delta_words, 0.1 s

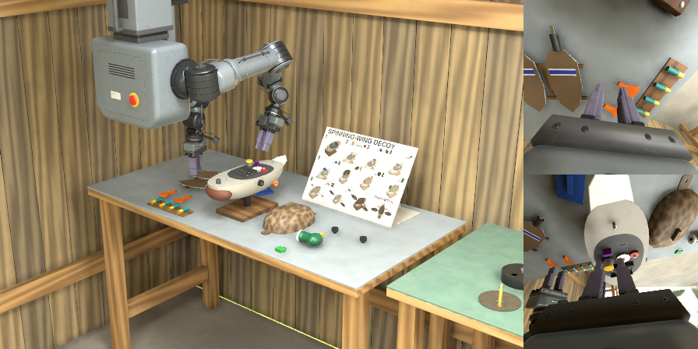R -9 920 2892, -32 88 -36, 74 -1 -67, 24. L -268 1028 2938, 0 100 0, -45 0 -89, 27. Base. Camera 1941, 0 34 94, 100 1 0

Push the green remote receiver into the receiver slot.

R right 6 up 17 near 2 tipaway 10 tipright 9 L up 1 B500500500
